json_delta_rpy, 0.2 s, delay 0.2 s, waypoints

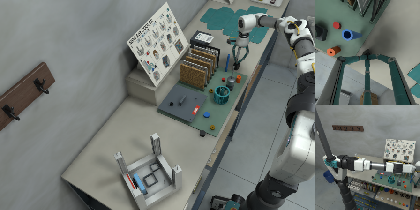R 399 -776 62, 0 0 -100, 4 -100 0, 3, tips 0 -8 199, 7 4 199, -7 4 200. Base. Camera 160 542 1217, 36 -52 -78, -87 -49 -7

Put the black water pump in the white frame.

{"arm": {"position": {"x": -0.3, "y": 0.7, "z": 28.5}, "rotation": {"roll": -0.1, "pitch": -0.2, "yaw": -0.7}, "grip": 0.00, "thumb": {"thumb_x": 0.0, "thumb_y": 10.5, "thumb_z": -4.8}, "index": {"index_x": -14.5, "index_y": -8.9, "index_z": -6.7}, "middle": {"middle_x": 14.8, "middle_y": -7.7, "middle_z": -6.7}}, "base": {"forward": 0.0, "left": 0.4, "turn_left": 0.0}}
